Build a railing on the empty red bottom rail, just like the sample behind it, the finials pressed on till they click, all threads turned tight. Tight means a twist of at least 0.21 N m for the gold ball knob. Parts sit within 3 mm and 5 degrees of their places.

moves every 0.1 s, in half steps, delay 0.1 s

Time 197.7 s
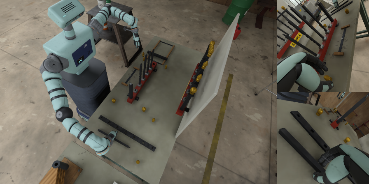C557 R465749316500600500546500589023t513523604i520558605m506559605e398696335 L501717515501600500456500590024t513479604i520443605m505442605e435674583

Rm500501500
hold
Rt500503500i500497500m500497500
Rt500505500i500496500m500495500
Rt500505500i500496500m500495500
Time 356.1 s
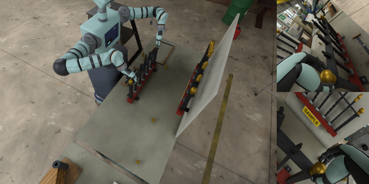C557 R493688393499600499596501471032t513517605i520562606m505562605e399647383 L543689486500600501486499599033t513484605i520438606m505438606e546668578

R497496499502400499500 L498496501500402500500
R498498501502400499500 L498496501500400500500i500501500e504442466
R500498500504400498500 L498496501499400498500
R501496502503400501500 L498496501500400500500
R499496503503400501500 L496496502500400500500
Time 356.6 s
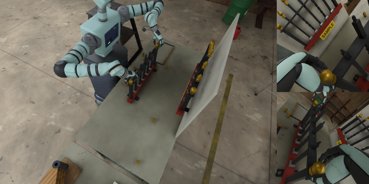C557 R493688393500600499585501553032t513517605i520562606m505561605e401650382 L543689485500600500416500554032t513483605i520439606m505438606e546654572

R498496505503418501500 L497494504499418498500
R498496505500442500500 L499494503501442497500
R499496510498456501500e553554492 L497496504502456499500
R500498509498464501500e564602492 L497496506501462502500
R499504503500480500500e551588497 L499496503500476500500
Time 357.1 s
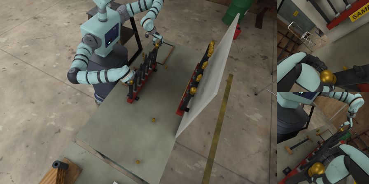C557 R493687394501600499536500593032t513517605i520562606m505561605e416660379 L543688486500600500400500494032t513483605i520439606m505438606e542636556

hold
hold
R497494504
hold
hold
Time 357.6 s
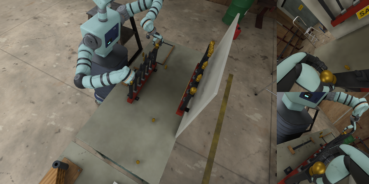C557 R493688393501600500531500595032t513517605i520562606m505561605e422671378 L543688485501600500401501487032t513483605i520439606m505438606e541633553

Rt500506500i500494500m500495500 L499498503501502502500t500495500i500507500m500506500
hold
R499494503501502502500t500506500i500493500m500495500 L497498504500504500500t500495500i500505500m500506500
R497494504501508502500t500506499i499497499m500498499 L497498504499510498500t500496499i500504499m500502499
R497496504500530500500t501512497i499495498m500496498 L497498504500530500500t500489498i499506498m500504498
